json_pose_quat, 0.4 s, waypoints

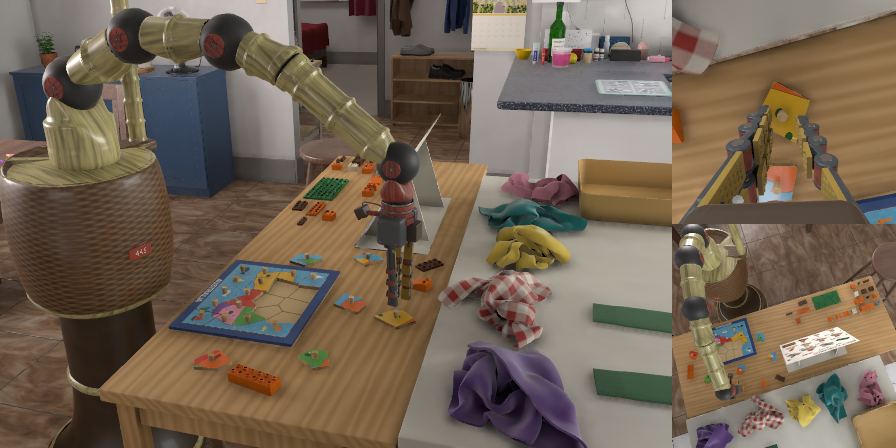R 788 208 66, 0 0 -100, 17 -99 0, 25. Base. Camera 1470 -808 725, -59 71 -38, 78 63 -3
{"arm": {"position": [0.788, 0.208, 0.066], "rotation": [0.002, 0.996, 0.085, 0.000], "gripper": 0.025}, "base": [0.000, 0.000, 0.000]}

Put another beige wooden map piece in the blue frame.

{"arm": {"position": [0.787, 0.209, 0.030], "rotation": [0.003, 0.996, 0.085, -0.002], "gripper": 0.000}}
